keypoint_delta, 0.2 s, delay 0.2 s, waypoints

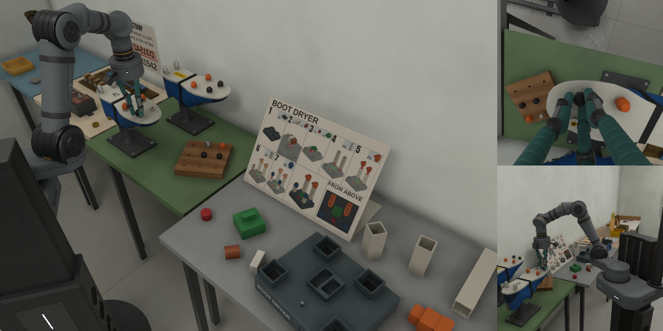R -413 745 1196, 0 100 -1, -97 0 -22, 22. Base. Camera 992, -3 65 76, 100 4 0

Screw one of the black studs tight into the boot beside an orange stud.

R500500499490500472511501533 B500500500
